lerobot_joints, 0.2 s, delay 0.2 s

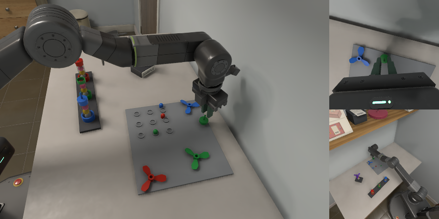R joints -22 75 19 3 77 -15, 821 244 65, 14 10 -98, 59 -81 0, 17. Torso joints 400. Base. Camera 670 -244 573, 1 69 -72, 100 4 5
{"j1.pos": -21.7, "j2.pos": 74.8, "j3.pos": 18.7, "j4.pos": 2.6, "j5.pos": 76.8, "j6.pos": -14.6, "grip.pos": 15, "t1.pos": 399.9, "forward.pos": 0.0, "left.pos": 0.0, "turn_left.pos": 0.0}

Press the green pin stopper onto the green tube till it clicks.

{"j1.pos": -21.7, "j2.pos": 76.2, "j3.pos": 19.4, "j4.pos": 2.6, "j5.pos": 74.7, "j6.pos": -14.7, "grip.pos": 15, "t1.pos": 399.9, "forward.pos": -0.2, "left.pos": 0.2, "turn_left.pos": 0.0}
